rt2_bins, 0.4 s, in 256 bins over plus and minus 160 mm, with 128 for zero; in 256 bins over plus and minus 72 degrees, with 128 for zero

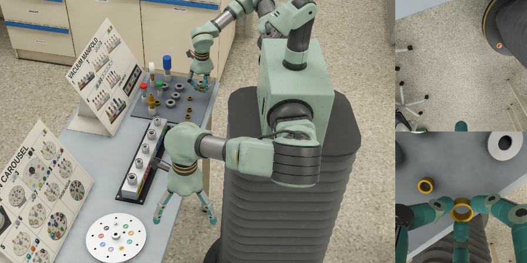R 282 -466 913, 0 0 -100, -99 -11 0, 22, tips 0 -18 146, 17 10 146, -17 10 146. L 326 358 1163, 0 0 -100, 0 -100 0, 142, tips 0 82 147, 71 -41 147, -71 -41 147. Base. Camera 298 1178 2190, 0 -73 -68, -100 -1 1

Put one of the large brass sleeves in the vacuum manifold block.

0 146 169 159 128 128 139 241 128 127 129 129 128 128 128 128 128 128 128 128 128 128 128 0 128 128 128 128 128 128 128 128 128 128 128 128
